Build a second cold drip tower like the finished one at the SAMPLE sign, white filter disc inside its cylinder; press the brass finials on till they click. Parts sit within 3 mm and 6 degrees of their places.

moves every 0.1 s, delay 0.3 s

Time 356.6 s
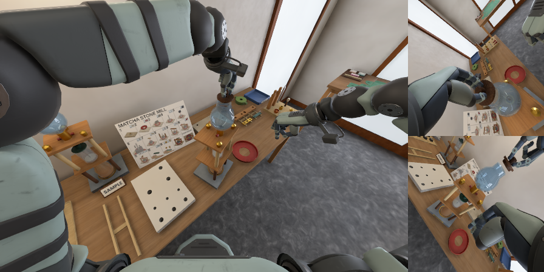C549 R567592327500600500422500562000t517537568i515539604m505536563r491534555e620547255 L521563348498600501442500418011t512473604i520450605m505449605r492464547e461513269 E500549

L499505499
L499506499
L499506498
L499505498
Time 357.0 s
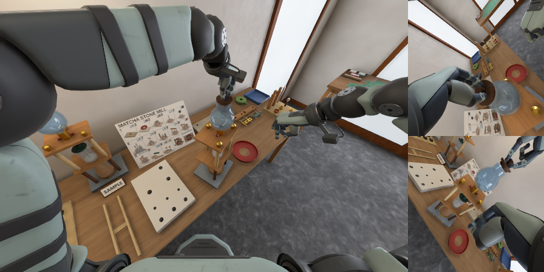C549 R567592327500600500422500562000t517537568i515539604m505536563r491534555e620547255 L520565348497600503442501418011t512473604i520450605m505449605r492464547e461512268 E500549

hold
hold
hold
L499501499
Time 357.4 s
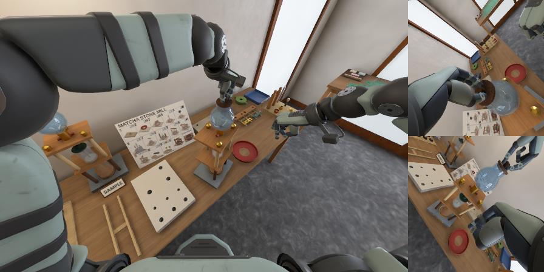C549 R567592327500600500422500562000t517537568i515539604m505536563r491534555e620547255 L521568348497600503442501418011t513473604i520450605m505449605r492464547e461513269 E500549

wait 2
Lt501491497i500503499m500505498
L499500499t500497499i500501500m500502499
Lt500501500i500499500m500499500
L499498498
L498492498t500501500i500499500m500499500
L498484498t500501500i500499500m500499500
L495478499t500503500i500497500m500497500
L490476500t500506500i500493500m500493500r500501502
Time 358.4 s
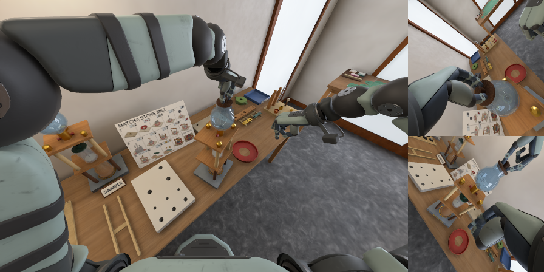C549 R567592327500600500422500562000t517537568i515539604m505536563r491534555e620547255 L521568348497600502442500418014t513475605i520449605m505448605r492464547e461513269 E500549

L477478505t500507500i500491500m500491500r500501504
L463482509r500502505
L454488513r500501505
L451493515i500498500m500499500r500501504
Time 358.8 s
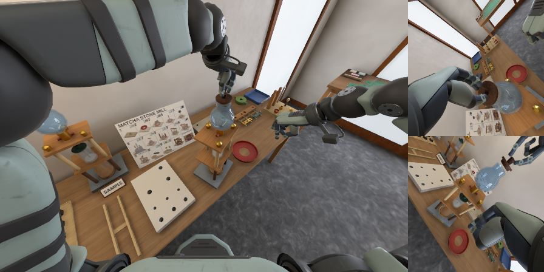C549 R567592327500600500422500562000t517537568i515539604m505536563r491534555e620547255 L518559348497600503442500418023t512479605i520445605m505443605r492465548e459512267 E500549

L456499512r500500503
L464501508
L475501504
L484501502
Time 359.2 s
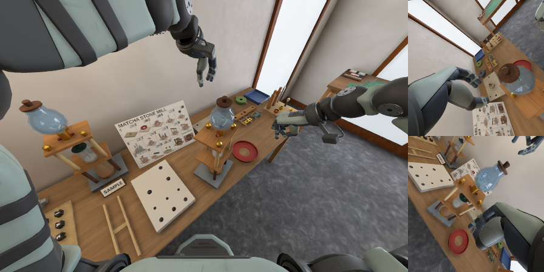C549 R567592327500600500422500562000t517537568i515539604m505536563r491534555e620547255 L499554354497600503443501418032t512483605i520439605m505438605r492466554e450511268 E500549

L491500501
hold
hold
L499500498
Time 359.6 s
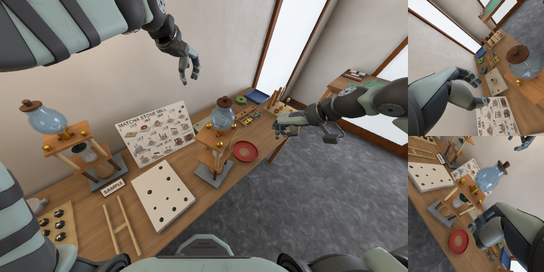C549 R567592327500600500422500562000t517537568i515539604m505536563r491534555e620548255 L490555357497600503442500418032t512483605i520438605m505438605r492466555e446511268 E500549

hold
hold
hold
hold
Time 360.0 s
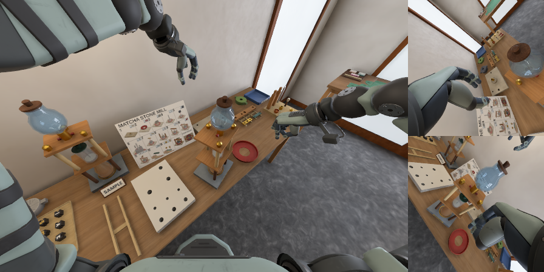C549 R567592327500600500422500562000t517537568i515539604m505536563r491534555e620548255 L490555357497600503442500418032t512483605i520438605m505438605r492466555e446511268 E500549

hold
L497499498
hold
hold
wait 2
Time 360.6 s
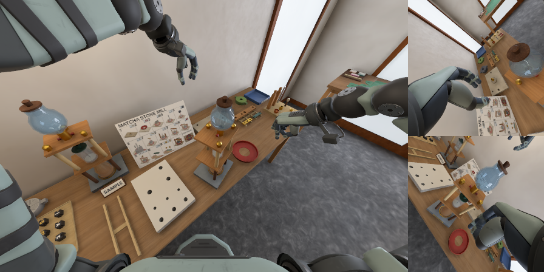C549 R567592327500600500422500562000t517537568i515539604m505536563r491534555e620548255 L489555357497600503443500418032t512483605i520438605m505438605r492466555e445511268 E500549

hold
hold
hold
hold
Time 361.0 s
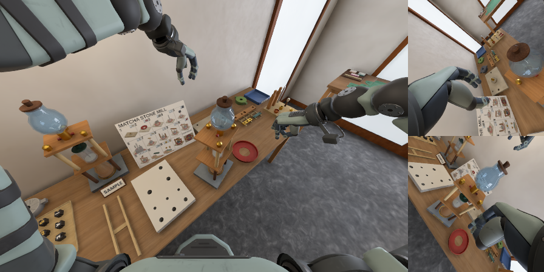C549 R567592327500600500422500562000t517537568i515539604m505536563r491534555e620548255 L489555357497600503442500418032t512483605i520438605m505438605r492466555e445511268 E500549

hold
hold
hold
hold
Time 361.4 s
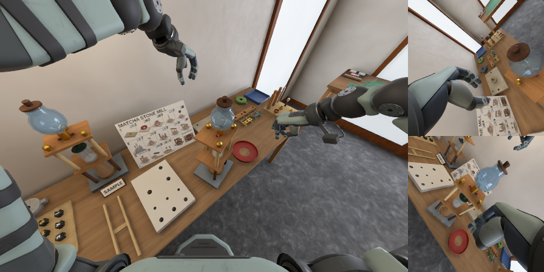C549 R567592327500600500422500562000t517537568i515539604m505536563r491534555e620548255 L489555357497600503442500418032t512483605i520438605m505438605r492466555e445511268 E500549

done
